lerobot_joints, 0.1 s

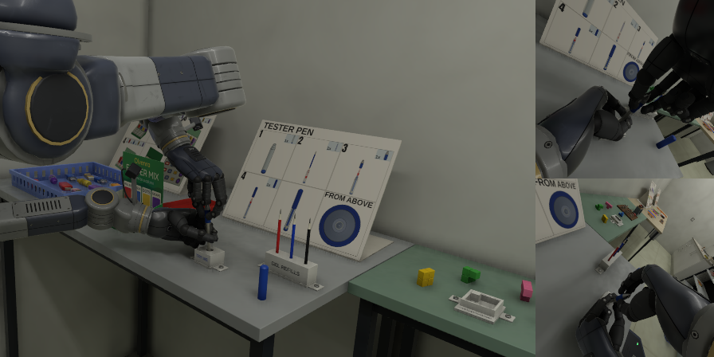R joints -17 94 -108 51 78 -111 144, 522 12 971, 5 -6 -100, 19 -98 7, 8, tips 15 37 122, 23 60 124, 6 60 123, -10 40 64, -21 39 58. L joints 57 16 -74 89 76 -32 18, 527 -3 917, 11 -96 -26, -99 -11 0, 0, tips 17 -42 121, 18 -49 123, 6 -45 63, -10 -43 56, -22 -42 51. Torso joints 589. Base. Camera -84 -656 1248, 75 63 -22, 66 -75 8
{"right_j1.pos": -17.0, "right_j2.pos": 93.5, "right_j3.pos": -107.8, "right_j4.pos": 51.3, "right_j5.pos": 78.5, "right_j6.pos": -111.2, "right_j7.pos": 143.8, "right_grip.pos": 8, "right_thumb_x.pos": 15.4, "right_thumb_y.pos": 37.2, "right_thumb_z.pos": 122.0, "right_index_x.pos": 22.9, "right_index_y.pos": 60.2, "right_index_z.pos": 123.7, "right_middle_x.pos": 6.1, "right_middle_y.pos": 60.4, "right_middle_z.pos": 123.0, "right_ring_x.pos": -9.9, "right_ring_y.pos": 40.1, "right_ring_z.pos": 63.9, "right_little_x.pos": -21.4, "right_little_y.pos": 38.9, "right_little_z.pos": 57.9, "left_j1.pos": 56.7, "left_j2.pos": 15.9, "left_j3.pos": -74.2, "left_j4.pos": 89.3, "left_j5.pos": 75.7, "left_j6.pos": -31.7, "left_j7.pos": 18.2, "left_grip.pos": 0, "left_thumb_x.pos": 17.4, "left_thumb_y.pos": -42.3, "left_thumb_z.pos": 121.4, "left_index_x.pos": 17.7, "left_index_y.pos": -49.1, "left_index_z.pos": 123.3, "left_middle_x.pos": 6.4, "left_middle_y.pos": -44.6, "left_middle_z.pos": 63.2, "left_ring_x.pos": -10.0, "left_ring_y.pos": -43.2, "left_ring_z.pos": 55.7, "left_little_x.pos": -22.0, "left_little_y.pos": -42.0, "left_little_z.pos": 50.8, "t1.pos": 589.5, "forward.pos": 0.0, "left.pos": 0.0, "turn_left.pos": 0.0}

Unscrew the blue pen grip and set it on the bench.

{"right_j1.pos": -22.3, "right_j2.pos": 91.7, "right_j3.pos": -108.8, "right_j4.pos": 36.3, "right_j5.pos": 85.3, "right_j6.pos": -115.8, "right_j7.pos": 153.4, "right_grip.pos": 23, "right_thumb_x.pos": 14.9, "right_thumb_y.pos": 27.5, "right_thumb_z.pos": 124.7, "right_index_x.pos": 23.9, "right_index_y.pos": 65.0, "right_index_z.pos": 125.0, "right_middle_x.pos": 6.1, "right_middle_y.pos": 65.1, "right_middle_z.pos": 124.7, "right_ring_x.pos": -10.0, "right_ring_y.pos": 40.1, "right_ring_z.pos": 66.7, "right_little_x.pos": -21.2, "right_little_y.pos": 38.9, "right_little_z.pos": 59.7, "left_j1.pos": 58.8, "left_j2.pos": 15.4, "left_j3.pos": -73.9, "left_j4.pos": 89.2, "left_j5.pos": 76.8, "left_j6.pos": -32.9, "left_j7.pos": 16.4, "left_grip.pos": 0, "left_thumb_x.pos": 19.6, "left_thumb_y.pos": -70.0, "left_thumb_z.pos": 105.0, "left_index_x.pos": 23.7, "left_index_y.pos": -18.4, "left_index_z.pos": 103.7, "left_middle_x.pos": 6.4, "left_middle_y.pos": -44.6, "left_middle_z.pos": 63.1, "left_ring_x.pos": -10.1, "left_ring_y.pos": -43.5, "left_ring_z.pos": 55.6, "left_little_x.pos": -21.5, "left_little_y.pos": -41.5, "left_little_z.pos": 51.1, "t1.pos": 590.5, "forward.pos": 0.0, "left.pos": -0.1, "turn_left.pos": 0.0}
